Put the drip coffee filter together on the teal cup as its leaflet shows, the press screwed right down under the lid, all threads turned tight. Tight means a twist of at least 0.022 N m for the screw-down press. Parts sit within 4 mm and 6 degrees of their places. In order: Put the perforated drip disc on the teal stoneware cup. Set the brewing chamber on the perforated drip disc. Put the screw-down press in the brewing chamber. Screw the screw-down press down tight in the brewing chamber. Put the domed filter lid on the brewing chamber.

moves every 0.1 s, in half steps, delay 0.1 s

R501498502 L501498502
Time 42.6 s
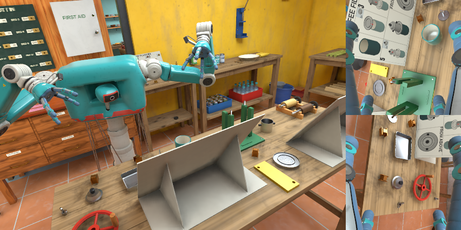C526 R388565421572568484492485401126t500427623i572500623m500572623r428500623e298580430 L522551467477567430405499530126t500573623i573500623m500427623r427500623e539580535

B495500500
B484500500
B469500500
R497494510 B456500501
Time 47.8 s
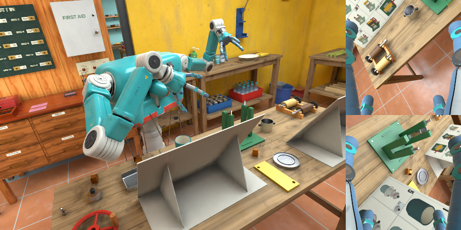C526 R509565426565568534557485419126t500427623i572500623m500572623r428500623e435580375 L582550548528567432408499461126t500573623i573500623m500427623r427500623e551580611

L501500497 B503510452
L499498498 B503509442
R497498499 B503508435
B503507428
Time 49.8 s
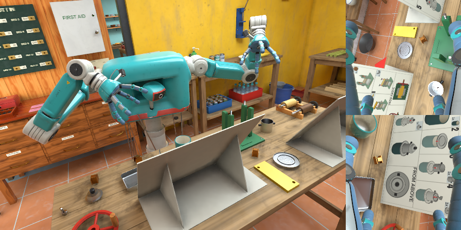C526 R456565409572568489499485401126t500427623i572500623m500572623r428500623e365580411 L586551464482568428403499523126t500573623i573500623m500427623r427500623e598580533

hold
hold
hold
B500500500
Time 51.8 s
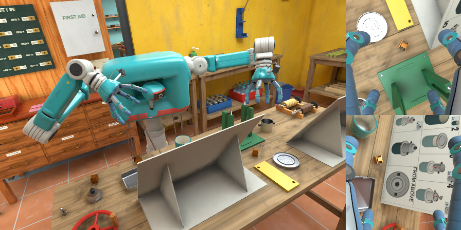C526 R456565409572568489498485401126t500427623i572500623m500572623r428500623e365580411 L581586428490592461447462424104t500560624i557500624m500443624r443500624e604557515

L519570441526440517500e496540415
L521574444526438516500r498500499e490540422
L527578448527434513500
L531578453525434509500
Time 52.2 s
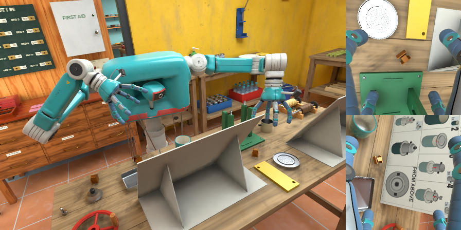C526 R456565409572568489498485401126t500427623i572500623m500572623r428500623e365579412 L586602416494597476493476403109t500562624i561500624m500439624r439500623e602566498

R498498501 L532580457526434507500
L534580462526434505500
L533576469522438502500
L532568477519444499500
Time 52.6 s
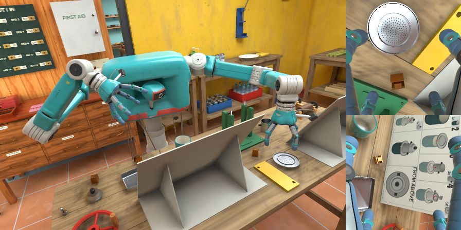C526 R456565409572568489498485401126t500427623i572500623m500572623r428500623e365579412 L594620408497600492540494409109t500562623i561500624m500439624r439500623e596574484

L526552483514456497500
L518536491509468496500
L509520496506482498500
hold
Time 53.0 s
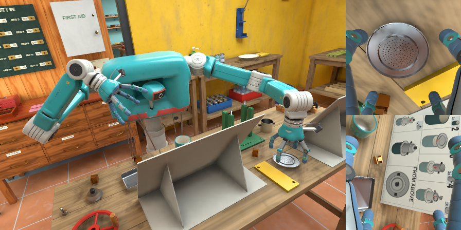C526 R456565409572568489498485401126t500427623i572500623m500572623r428500623e365579412 L598629405500600500562500421109t500562623i561500624m500439624r439500623e592577477

hold
L501496502
L501498502
L503506507
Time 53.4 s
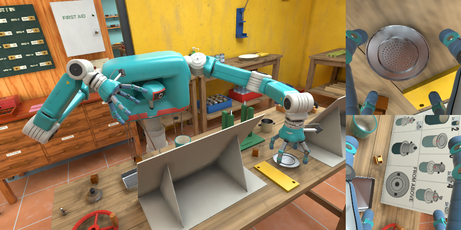C526 R456565409572568489499485401126t500427623i572500623m500572623r428500623e365579412 L598629405500600500562500421109t500562623i561500624m500439624r439500623e592577477

L506518515
L508524514498500501500
L503526507
L501522502
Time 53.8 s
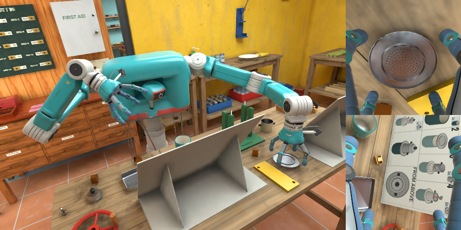C526 R456565409572568489499485401126t500427623i572500623m500572623r428500623e365579412 L599634407500600500562500421109t500562623i561500624m500439624r439500623e593579479

L498516501
L498508501
hold
hold
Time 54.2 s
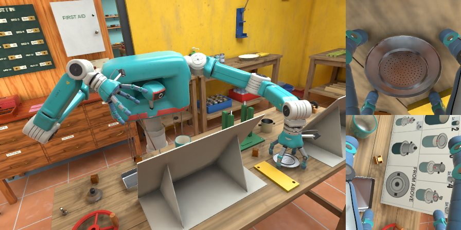C526 R456565409572568489499485401126t500427623i572500623m500572623r428500623e365579412 L599637407500600500562500421109t500562623i561500624m500439624r439500623e592580479

Lt500493499i496500499m500504499r506500500
Lt500487499i489500499m500511499r513500500
Lt500488500i489500500m500511500r513500500
Li495500500m500505500r505500500
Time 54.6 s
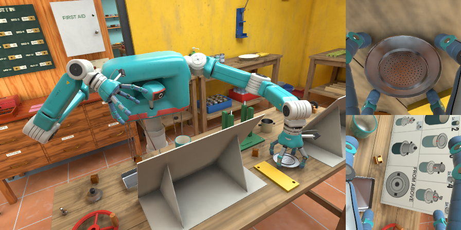C526 R456565409572568489499485401126t500427623i572500623m500572623r428500623e365579412 L599637407500600500562500421090t500551623i553500623m500447623r448500623e592580479

Lt500502500r501500500
Lt500503500i493500500m500508500r507500500
Lt500499501i487500500m500514500r513500500
Lt500496501i486500500m500514500r514500500
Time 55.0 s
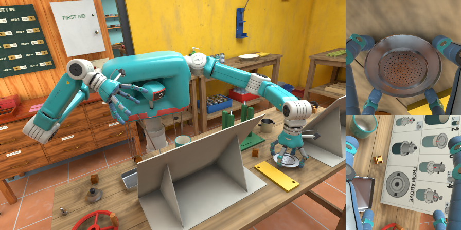C526 R456565409572568489499485401126t500427623i572500623m500572623r428500623e365579412 L599637407500600500562500421090t500553623i552500623m500450623r450500623e592580479

L501496502
L501488502m500511500
L501478502
L500466500
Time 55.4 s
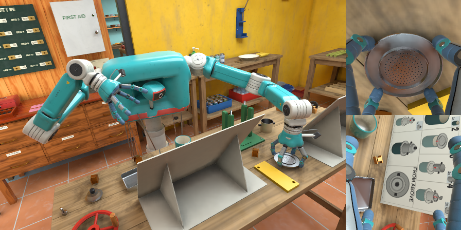C526 R456565409572568489499485401126t500427623i572500623m500572623r428500623e365579412 L599635407500600500562500421089t500553624i551500623m500450623r450500623e593580479

L498458501
L499458503
L501466502
L501482502
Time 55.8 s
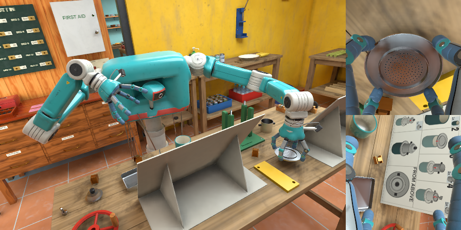C526 R456565409572568489499485401126t500427623i572500623m500572623r428500623e365579412 L599628407500600500562500421089t500553624i551500623m500450623r450500623e594576479

hold
hold
hold
hold
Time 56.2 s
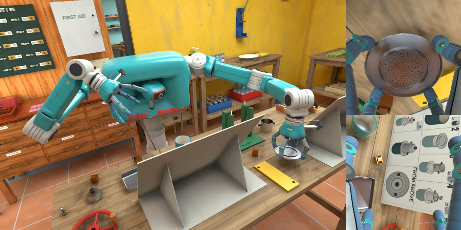C526 R456565409572568489499485401126t500427623i572500623m500572623r428500623e365579412 L599627407500600500562500421089t500553624i551500623m500450623r450500623e594576479

L499494503
hold
hold
hold
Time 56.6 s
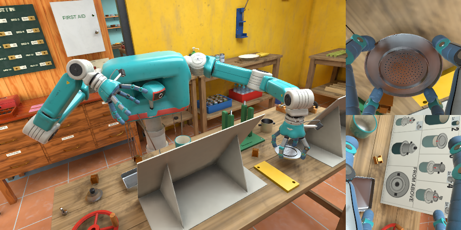C526 R456565409572568489499485401126t500427623i572500623m500572623r428500623e365579412 L599627408500600500562500421089t500553624i551500623m500450623r450500623e594576480

L496472491
L494444479i487501500
L489418468i487501500
L487406462i487501500
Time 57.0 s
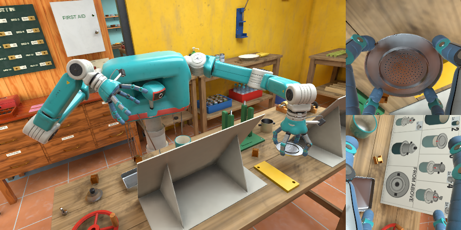C526 R456565409572568489499485401126t500427623i572500623m500572623r428500623e365579412 L598617403500600500562500421088t500552624i551500623m500450623r450500623e593571475

L484400461i486501500
L482398462i486501500
L482398460i487501500e474432450
L480398461499502498500i487501499r513501499e470424452
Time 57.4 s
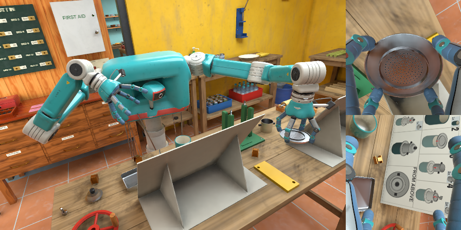C526 R456565409572568489499485401126t500427623i572500623m500572623r428500623e365580412 L595596394499600500562500422088t500552624i551500623m500450623r450500623e588559464

L474396463i487501499r513501499e464420454
L469398465i487501499r513501499e455422451
L461402468500500500500i487501500r513501500e448426456
L452406472i487501500r513501500e444434462
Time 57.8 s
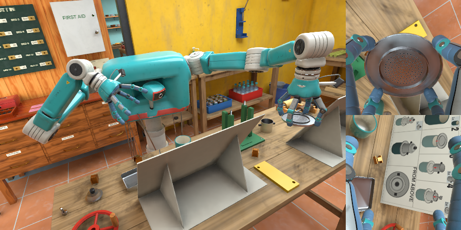C526 R456565409572568489499485401126t500427623i572500623m500572623r428500623e365580412 L589575386500600500562500421088t500552624i551500623m500450623r450500623e578543454

L438414480i487501500r513501500e451438468
L426422489i486501499r513501499e459440484
L416434499i486501500r513501499e473444498
L405448506i486501500r513501499e483452505
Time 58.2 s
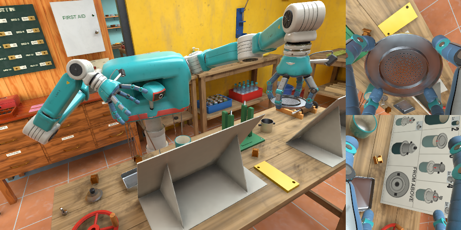C526 R456565409572568489499485401126t500427623i572500623m500572623r428500623e365580411 L573559383500600499562500421088t500552624i551500623m500450623r450500623e569530451

L400462514i487501500r512501499e493458509
L397474522500500500500i486501499r512501499e494460513
L397486528i486501499r512501499e496470512
L399496532i486501499r513501499
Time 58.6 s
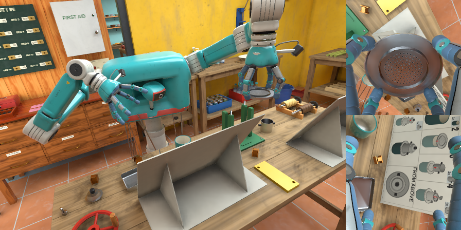C526 R456565409572568489499485401126t500427623i572500623m500572623r428500623e365580411 L551553386500600499562499421088t500552624i551500623m500450623r450500623e568522453

L400506536i487501499r513501499
L402516540i487501499r513501499
L406526544500500500500i487501500r513501500
L412534548i487501500r513501500
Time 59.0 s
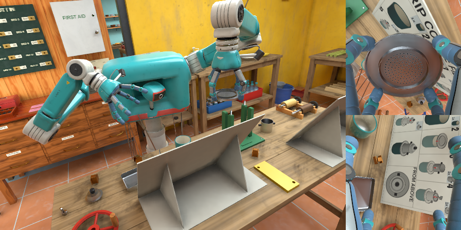C526 R456565409572568489499485401126t500427623i572500623m500572623r428500623e365580411 L530557394500600499562499421088t500552624i551500623m500450623r450500623e568521454

L420546552i487501500r513501500
L429556554i486502500r513502499
L439564557i486502500r513502499
L448570558i486502500r513502499
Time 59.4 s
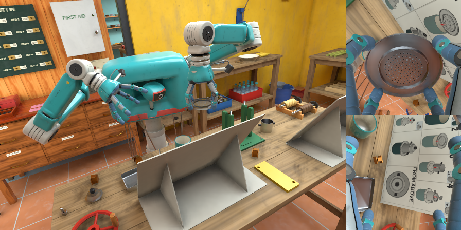C526 R456565409572568489499485401126t500427623i572500623m500572623r428500623e365580411 L514569405499600499562500421088t500552624i551500623m500450623r450500624e568524453

L457576558i486502499r512502499
L463580558i486502499r512502499
L467582557i486502499r513502499e506538489
L471584557i487502499r513502499e503544486
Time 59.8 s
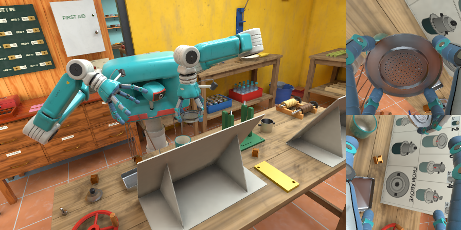C526 R456565409572568489499485401126t500427623i572500623m500572623r428500623e365580411 L506587418499600499562500421088t500552624i551500623m500450623r450500623e570530451

L473586556i487502499r513502499
L476586557500500500500i487502499r513502499
L480576551i487502500r513502500
L483566543i487502500r513502500
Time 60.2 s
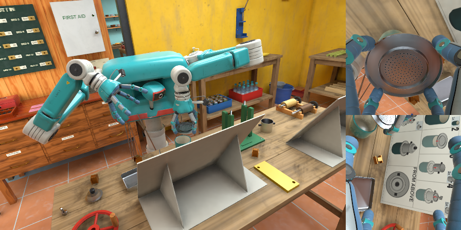C526 R456565409572568489499485401126t500427623i572500623m500572623r428500623e365580411 L500605429499600500562500421088t500552624i551500623m500450623r450500623e569540448

L487550533i487502500r513502500
L490534523i486502500r513502499
L494516513i486502500r513502499
Li486502500r513502499
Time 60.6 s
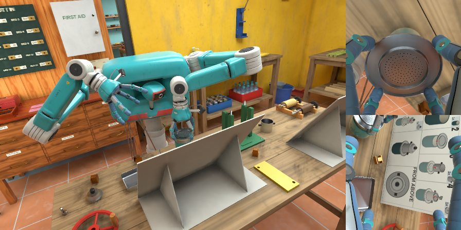C526 R456565409572568489499485401126t500427623i572500623m500572623r428500623e365580412 L498614435499600500562500421088t500552624i551500623m500450623r450500624e568545446

Li486502500r512502499
Li486502500r512502499
Li486502499r512502499
L497500499i486502499r513502499
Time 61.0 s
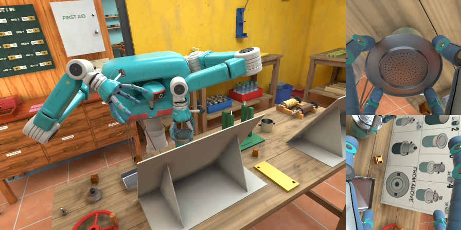C526 R456565409572568489499485401126t500427623i572500623m500572623r428500623e365580412 L498614435499600500562500421088t500552624i551500624m500450623r450500623e568545446

L497502497i486502499r513502499
L494504496499500503500i487502499r513502499
L495504498i487502499r513502499
L497506499i487502499r513502499
